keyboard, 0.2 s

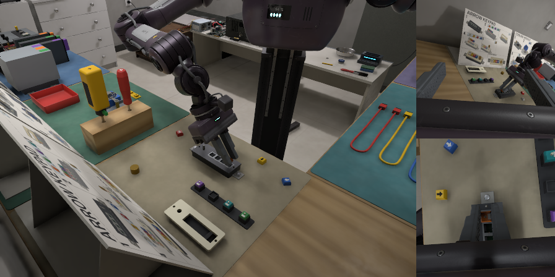R 55 455 530, 44 86 -27, -68 12 -73, 14. L 424 229 389, -98 7 -20, -21 -39 90, 110. Camera 501, 0 60 80, 100 0 0

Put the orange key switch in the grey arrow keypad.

R> d1 f4 x14
